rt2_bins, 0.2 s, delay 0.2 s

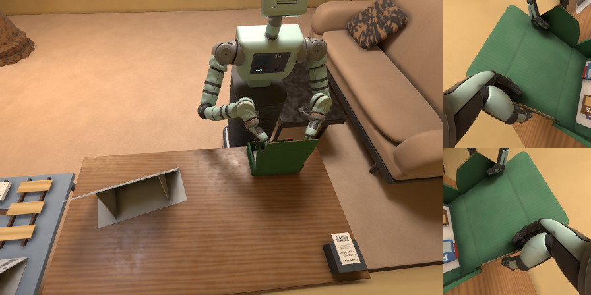R 529 -106 973, 38 1 -92, 77 55 32, 32, tips 14 17 105, 18 61 106, 3 61 105. L 527 115 975, 39 0 -92, -78 52 -33, 31, tips 14 -17 104, 18 -61 105, 3 -61 105. Base. Camera 1016 -348 1769, -54 7 -84, 10 100 2

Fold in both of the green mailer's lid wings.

0 129 124 127 120 133 154 156 127 128 128 128 128 128 128 128 128 129 132 127 137 134 103 155 127 128 129 128 128 128 128 128 128 128 128 128
